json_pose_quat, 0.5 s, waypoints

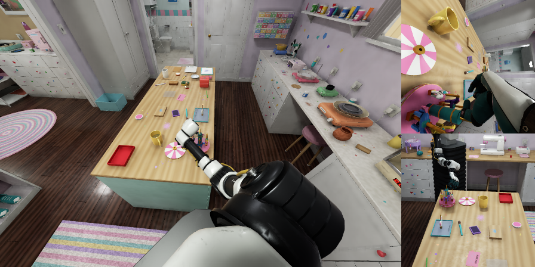R 541 -460 161, 0 -58 -82, 100 -1 0, 9, tips 17 30 106, 18 65 107, 6 43 74, -10 40 66, -21 39 60. Base. Head -44 47. Camera 49 -57 803, 50 -47 -73, -69 -72 0
{"arm": {"position": [0.541, -0.460, 0.161], "rotation": [0.214, 0.677, 0.671, -0.214], "gripper": 0.009, "thumb": [0.017, 0.030, 0.106], "index": [0.018, 0.065, 0.107], "middle": [0.006, 0.043, 0.074], "ring": [-0.010, 0.040, 0.066], "little": [-0.021, 0.039, 0.060]}, "base": [0.000, 0.000, 0.000], "head": [-0.762, 0.813]}

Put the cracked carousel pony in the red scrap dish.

{"arm": {"position": [0.536, -0.453, 0.137], "rotation": [0.209, 0.677, 0.673, -0.213], "thumb": [0.017, 0.030, 0.105], "index": [0.017, 0.065, 0.107], "middle": [0.006, 0.043, 0.075], "little": [-0.022, 0.039, 0.060]}}
